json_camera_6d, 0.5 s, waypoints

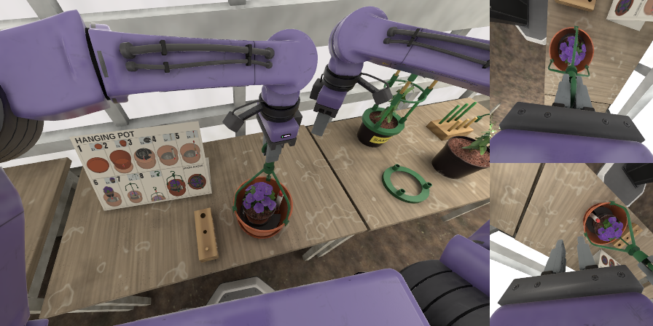R 195 -95 516, 1 59 81, -50 70 -51, 26. L 60 -21 458, 1 59 81, -25 -78 57, 11. Base. Head -10 54. Camera 742, 0 -59 -81
{"right": {"position": [0.195, -0.095, 0.516], "rotation": [0.866, 0.402, -0.296, -0.500, 0.703, -0.505], "gripper": 0.026}, "left": {"position": [0.060, -0.021, 0.458], "rotation": [-0.967, 0.209, -0.144, -0.254, -0.781, 0.570], "gripper": 0.011}, "base": [0.000, 0.000, 0.000], "head": [-0.173, 0.942]}

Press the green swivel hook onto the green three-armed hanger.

{"right": {"position": [0.195, -0.095, 0.515], "rotation": [0.866, 0.402, -0.296, -0.499, 0.703, -0.506], "gripper": 0.026}, "left": {"position": [0.060, -0.010, 0.478], "rotation": [-0.967, 0.211, -0.142, -0.254, -0.782, 0.570], "gripper": 0.000}, "base": [0.000, 0.000, 0.000], "head": [-0.172, 0.941]}
